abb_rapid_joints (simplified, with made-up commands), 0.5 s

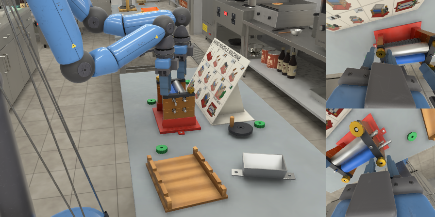R joints -16 8 100 0 -108 50, 467 -107 163, 0 0 -100, -56 -83 0, 36. L joints -21 32 64 0 -96 -14, 589 21 164, 0 0 -100, -57 -82 0, 35. Torso joints 831. Base. Camera 64 -1124 600, 32 85 -42, 93 -37 -4
T_ROB_R: MoveAbsJ [-15.7,8.1,100.3,0.0,-108.2,49.6], v10, fine, tool0;
T_ROB_R: g_MoveTo 35.6;
T_ROB_L: MoveAbsJ [-21.0,32.4,64.0,-0.2,-96.3,-13.6], v10, fine, tool0;
T_ROB_L: g_MoveTo 34.9;
Set_torso [831.2];
Set_base [0.0,0.0,0.0];

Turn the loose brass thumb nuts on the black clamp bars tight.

T_ROB_R: MoveAbsJ [-15.5,8.2,100.2,0.2,-108.3,-15.9], v10, fine, tool0;
T_ROB_L: MoveAbsJ [-20.9,32.7,63.4,-0.1,-96.4,51.7], v10, fine, tool0;
